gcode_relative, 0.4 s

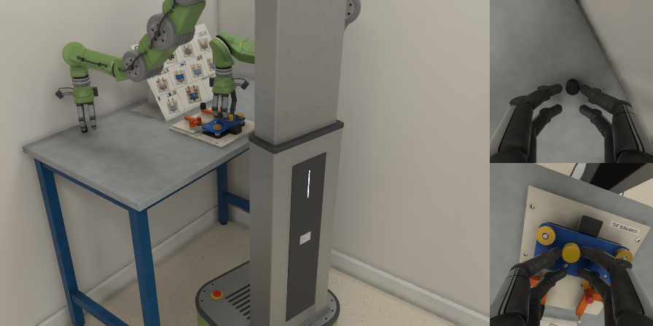R 281 -32 56, 0 1 -100, -52 85 1, 26, tips 18 -21 147, 18 21 147, -18 16 145, -18 -15 146. L 581 354 28, 0 0 -100, 92 -39 0, 26, tips 19 20 147, 18 -22 147, -18 -22 146, -18 21 147. Base. Camera -1074 956 776, 69 -55 -48, -62 -78 -1

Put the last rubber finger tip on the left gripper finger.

T1 G91 G1 X-0.3 Y0.1 Z6.3 A0.0 B0.0 C0.0 S33.7
T1 M100 (thumb) 0.0 -4.8 0.3
T1 M100 (index) 0.0 5.1 0.1
T1 M100 (middle) 0.0 6.5 0.6
T1 M100 (ring) 0.0 -6.8 0.3
T2 G91 G1 X0.6 Y-0.4 Z-6.7 A0.4 B0.1 C-0.3 S3.9
T2 M100 (thumb) 0.0 -2.6 -0.8
T2 M100 (index) 0.0 1.7 -0.3
T2 M100 (middle) 0.0 1.1 0.1
T2 M100 (ring) 0.0 -1.8 -0.9
